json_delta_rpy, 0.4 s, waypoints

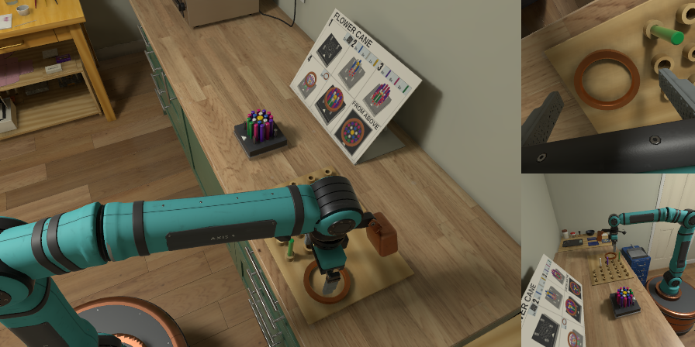R 656 -28 101, 0 1 -100, 0 100 1, 110. Camera 444 -363 861, 15 62 -77, 97 -24 0

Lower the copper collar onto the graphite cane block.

{"arm": {"position": {"x": 4.8, "y": -8.4, "z": -61.9}, "rotation": {"roll": -0.5, "pitch": -0.1, "yaw": 0.0}}}
